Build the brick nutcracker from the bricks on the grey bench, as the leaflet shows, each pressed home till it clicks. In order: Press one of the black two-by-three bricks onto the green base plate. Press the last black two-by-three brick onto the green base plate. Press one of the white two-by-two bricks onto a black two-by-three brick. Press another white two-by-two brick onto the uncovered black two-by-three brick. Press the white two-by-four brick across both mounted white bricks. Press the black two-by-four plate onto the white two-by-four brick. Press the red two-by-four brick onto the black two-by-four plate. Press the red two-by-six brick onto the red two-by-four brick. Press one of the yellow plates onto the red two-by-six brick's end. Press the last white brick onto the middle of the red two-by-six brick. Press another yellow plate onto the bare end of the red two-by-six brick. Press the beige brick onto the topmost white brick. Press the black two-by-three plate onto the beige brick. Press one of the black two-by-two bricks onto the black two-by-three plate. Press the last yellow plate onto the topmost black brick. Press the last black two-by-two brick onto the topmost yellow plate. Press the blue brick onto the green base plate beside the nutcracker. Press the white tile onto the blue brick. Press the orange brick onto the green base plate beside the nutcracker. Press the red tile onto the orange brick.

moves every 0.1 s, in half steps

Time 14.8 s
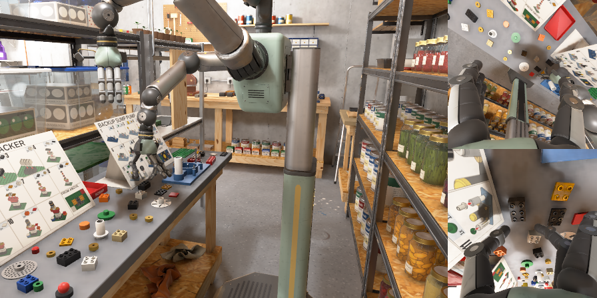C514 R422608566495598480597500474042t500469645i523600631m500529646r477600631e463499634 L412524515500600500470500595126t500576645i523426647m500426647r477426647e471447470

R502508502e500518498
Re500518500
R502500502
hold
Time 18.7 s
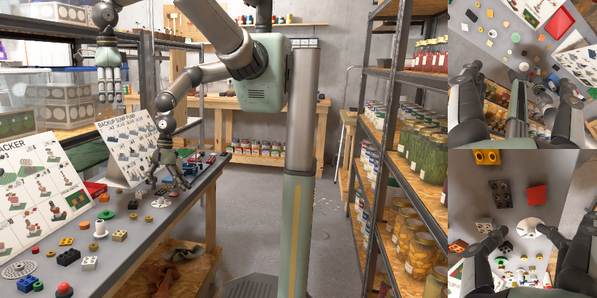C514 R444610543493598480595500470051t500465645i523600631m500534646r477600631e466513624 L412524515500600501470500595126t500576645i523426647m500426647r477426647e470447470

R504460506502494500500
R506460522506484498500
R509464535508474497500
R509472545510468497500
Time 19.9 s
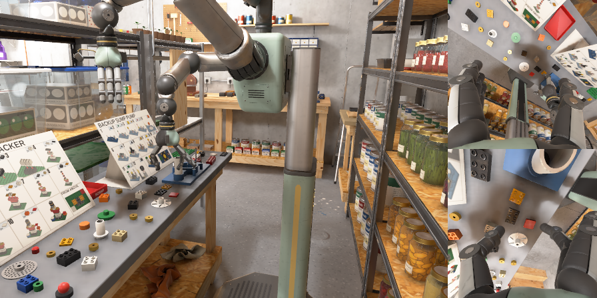C514 R448597563501600492599500515062t500459645i523600631m500539646r477600631e463498635 L412524515500600501470500595126t500576645i523426647m500426647r477426647e471447470

hold
hold
hold
B498503500
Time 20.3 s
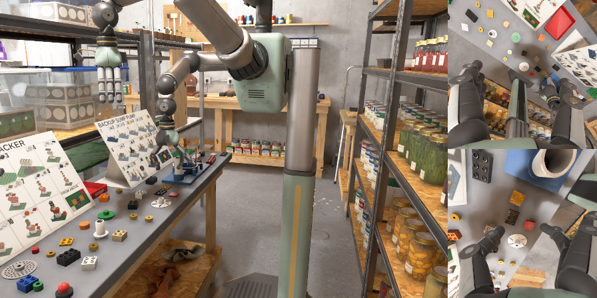C514 R447597564502600493599500516062t500459645i523600631m500539646r477600631e463498635 L412524515500600500470500595126t500576645i523426647m500426647r477426647e471447470

B494513501
B488526501
B482537502
B478545503
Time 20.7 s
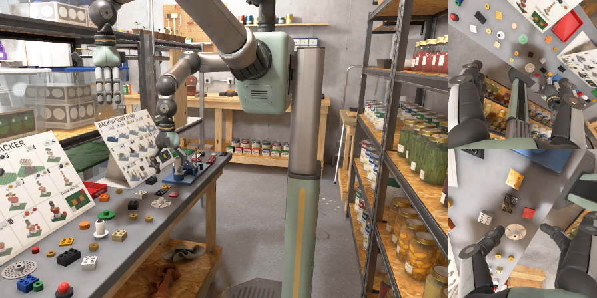C514 R450597550502600493599500517062t500459645i523600631m500539646r477600631e464498624 L415524501500600500470500595126t500576645i523426647m500426647r477426647e473447458

B477547503
B479544502
R501500508 B483536501
B488525501
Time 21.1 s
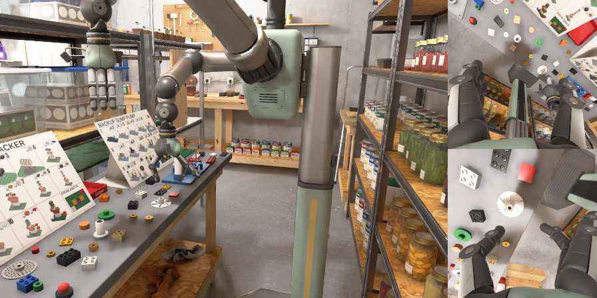C514 R454597528502600494599500517062t500459645i523600631m500539646r477600631e468498603 L419524478500600501469499595126t500576645i523426647m500426647r477426647e477447437

B495511501
hold
hold
hold
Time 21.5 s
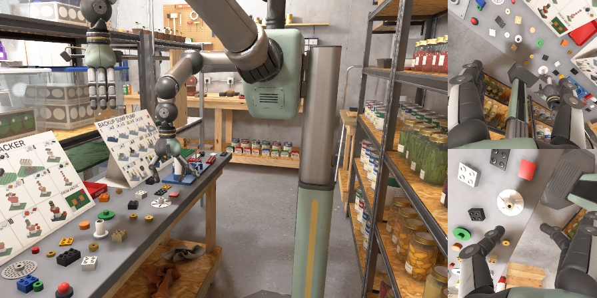C514 R454597529502600493599500517062t500459645i523600631m500539646r477600631e468498600 L418523480500600500469500595126t500576645i523426647m500426647r477426647e478447435

hold
hold
hold
hold
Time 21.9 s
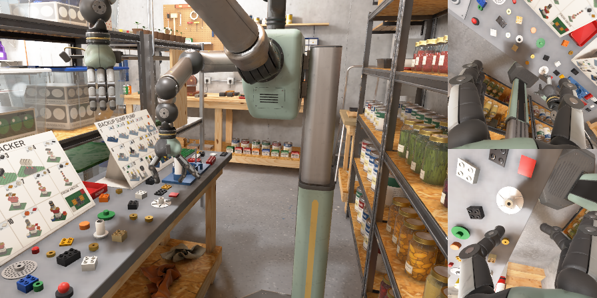C514 R454597527502600493598500517062t500459645i523600631m500539646r477600631e468498599 L419524477500600501469499595126t500576645i523426647m500426647r477426647e478447434

hold
hold
R503500514502494500500
R502500528504488502500
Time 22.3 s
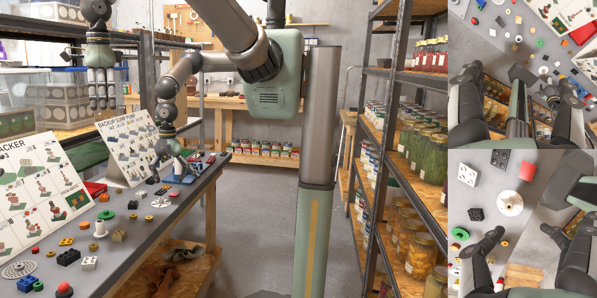C514 R454597530502600494598499520062t500459645i523600631m500539646r477600631e468498600 L419524478500600500469500595126t500576645i523426647m500426647r477426647e478447434

R495502542506478502500
R484504555508470501500
R470506560510460505500
R458508557513452507500
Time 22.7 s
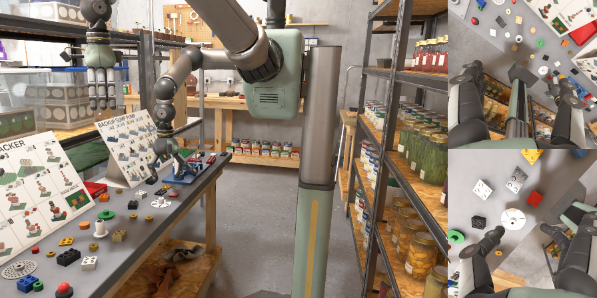C514 R448599541499600501589500545062t500459645i523600631m500539646r477600631e468494604 L419524478500600500469500595126t500576645i523426647m500426647r477426647e478447434

R445510548515448507500
R438512534515448509500
R437512518511450511500
R436510508509452511500
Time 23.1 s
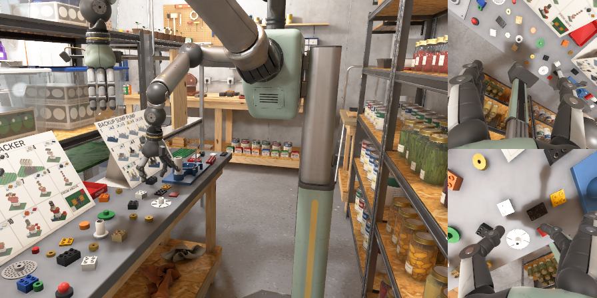C514 R436602547492599508568500573062t500459645i523600631m500539646r477600631e468491599 L419524478500600501469500595126t500576645i523426647m500426647r477426647e478447434

R442512498507458510500e500526474 Le494500504
R447516490507466510500e500546478 Le494500504
R463522487505474508500e503548480
R479522487502482506500e503538484
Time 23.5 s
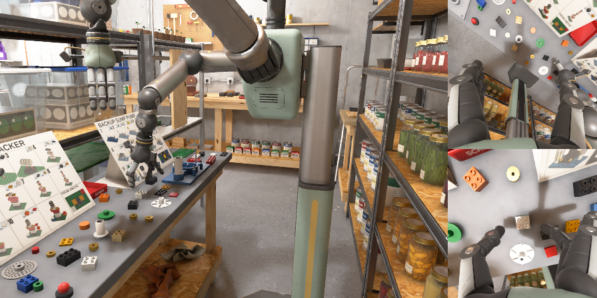C514 R423606545483598509545500589062t500459645i523600631m500539646r477600631e469498594 L419524478500600500469500595126t500576645i523426647m500426647r477426647e478447434

R493520492500492504500e504530494
R500516498e502528496
R502510502e502524500
Re500516498
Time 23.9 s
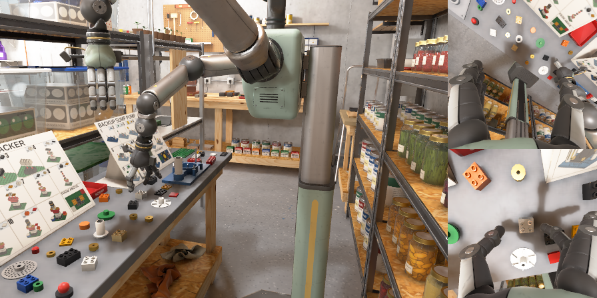C514 R422610544482598509543500590062t500459645i523600631m500539646r477600631e469504594 L419524478500600501469500595126t500576645i523426647m500426647r477426647e478447434

R502500502
hold
hold
R504498502
hold
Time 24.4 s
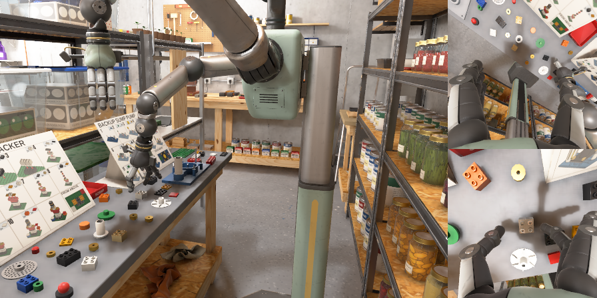C514 R423610544481598509543500590062t500459645i523600631m500539646r477600631e469504594 L419524478500600501469500595126t500576645i523426647m500426647r477426647e478447434

hold
hold
R503484508500498500500
R503472518500496500500
R507474540500494500500
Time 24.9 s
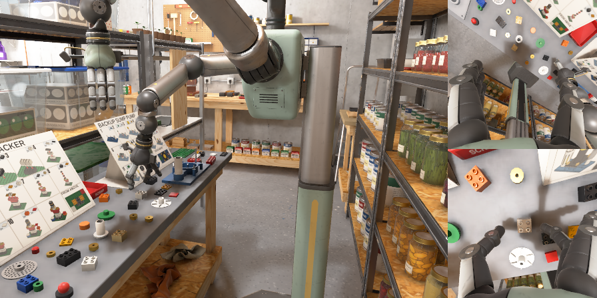C514 R423607546481598508542500591062t500459645i523600631m500539646r477600631e469502597 L419524478500600501469500595126t500576645i523426647m500426647r477426647e478447434

R508480562500492500500
R510486582500490500500
R509492596500486500500
R509498598500486500500
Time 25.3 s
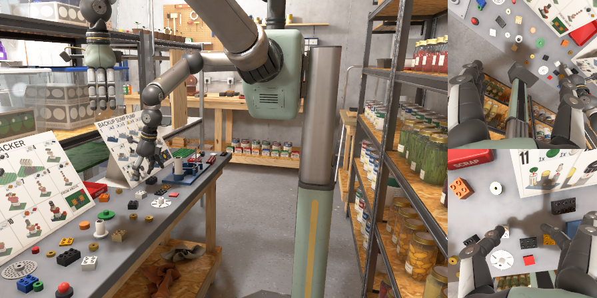C514 R424604562480598507534500594062t500459645i523600631m500539646r477600631e469497614 L419524478500600501469500595126t500576645i523426647m500426647r477426647e478447434

R509498596500486500500
R510502584500488498500
R509504570500492500500
R506510552500494500500
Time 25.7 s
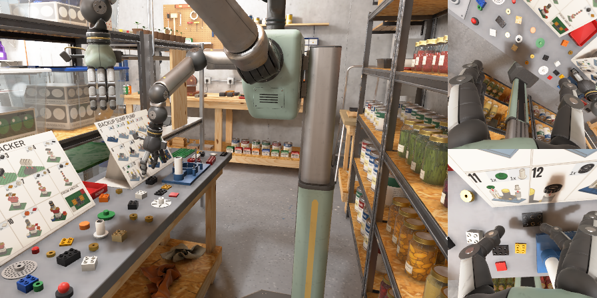C514 R425605579480598505526500596062t500459645i523600631m500539646r477600631e472495631 L419524478500600501469500595126t500576645i523426647m500426647r477426647e478447434

R505518538500496500500
R504520522500498500500
R502516506
R502510502
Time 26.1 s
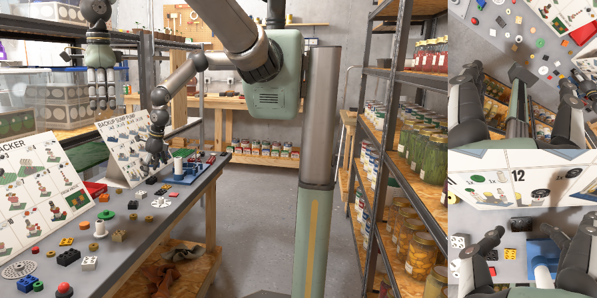C514 R425609586480598505524500597062t500459645i523600631m500539646r477600631e473496634 L419524478500600501469500595126t500576645i523426647m500426647r477426647e478447434

hold
R504500502
hold
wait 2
R502498500
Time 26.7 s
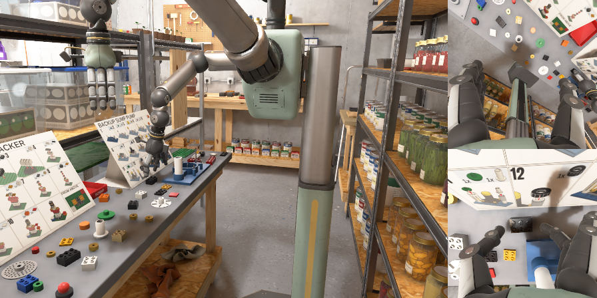C514 R425610586480598505524500597062t500459645i523600631m500539646r477600631e473497634 L419524478500600501469500595126t500576645i523426647m500426647r477426647e478447434

hold
hold
hold
R504506498
R506514494
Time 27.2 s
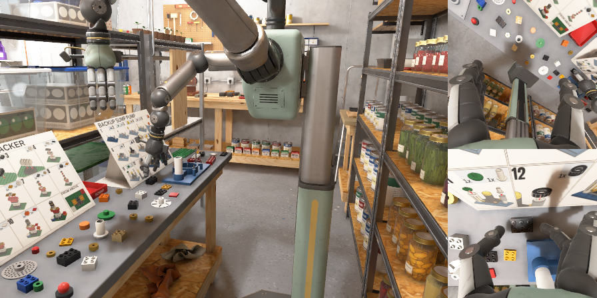C514 R425610586480598505524500597062t500459645i523600631m500539646r477600631e473497633 L419524478500600501469500595126t500576645i523426647m500426647r477426647e478447434

R506520496
R504522500t500502500i500502498m500498500r500502498
R502522502500500500500t500505500m500495500
R502516502t500509500m500491500
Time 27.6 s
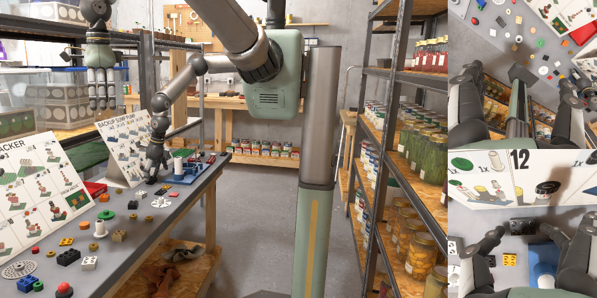C514 R425615585480598505524500597059t500461645i523600632m500537646r477600632e473501632 L419524478500600501469500595126t500576645i523426647m500426647r477426647e478447434

R502510500t500501500m500499500
Rt500508499i500501499m500489498r500501499
R504500502t500501500i500503497m500499500r500503497
Rt500504500m500496500
